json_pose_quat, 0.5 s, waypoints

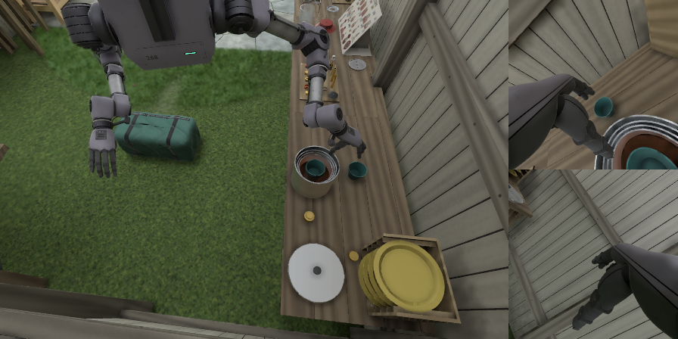R 285 -302 1094, 52 -19 -83, 84 26 47, 96, tips 15 -12 123, 26 106 124, 5 106 125, -16 106 122, -40 102 103. L 332 596 1029, 0 1 -100, -25 -97 -1, 96, tips 15 11 123, 26 -104 125, 5 -104 125, -11 -40 66, -27 -38 59. Base. Camera 838 154 1867, -50 7 -86, 16 99 -2
{"right": {"position": [0.285, -0.302, 1.094], "rotation": [0.274, 0.599, 0.746, 0.094], "gripper": 0.096, "thumb": [0.015, -0.012, 0.123], "index": [0.026, 0.106, 0.124], "middle": [0.005, 0.106, 0.125], "ring": [-0.016, 0.106, 0.122], "little": [-0.040, 0.102, 0.103]}, "left": {"position": [0.332, 0.596, 1.029], "rotation": [0.006, -0.992, 0.125, 0.000], "gripper": 0.096, "thumb": [0.015, 0.011, 0.123], "index": [0.026, -0.104, 0.125], "middle": [0.005, -0.104, 0.125], "ring": [-0.011, -0.040, 0.066], "little": [-0.027, -0.038, 0.059]}, "base": [0.000, 0.000, 0.000]}

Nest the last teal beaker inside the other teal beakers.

{"right": {"position": [0.284, -0.303, 1.094], "rotation": [0.275, 0.600, 0.746, 0.093], "index": [0.026, 0.105, 0.124]}, "left": {"position": [0.337, 0.680, 0.963], "rotation": [0.002, -0.992, 0.127, 0.000], "thumb": [0.015, 0.011, 0.124], "index": [0.025, -0.103, 0.125], "middle": [0.005, -0.105, 0.125], "ring": [-0.011, -0.040, 0.065]}}
